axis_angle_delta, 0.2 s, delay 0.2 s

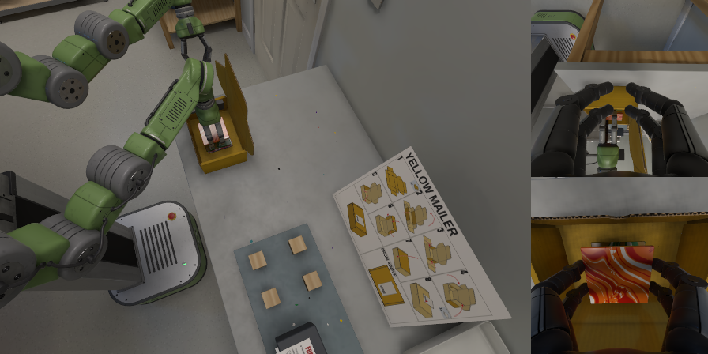R 477 162 71, 0 -2 -100, 2 100 -2, 84, tips 18 -52 147, 18 48 147, -18 48 147, -18 -52 147. L 513 415 112, -1 -57 -82, 100 -2 0, 16, tips 18 16 146, 18 -16 146, -18 -16 147, -18 16 147. Base. Camera 447 -361 885, 16 34 -93, 93 -36 3

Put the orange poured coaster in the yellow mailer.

right position: 0.1 0.0 -3.4; rotation: 0.91 -0.40 0.08 1.0; gripper: 6.9; thumb: 0.0 1.4 0.0; index: 0.0 -2.4 -0.2; middle: 0.0 -2.5 -0.2; ring: 0.0 3.0 -0.2
left position: 0.0 -0.1 0.1; gripper: 1.6; thumb: 0.0 0.0 0.0; index: 0.0 0.1 0.0; middle: 0.0 0.0 0.0; ring: 0.0 0.1 -0.1
base: 0.0 0.0 0.0
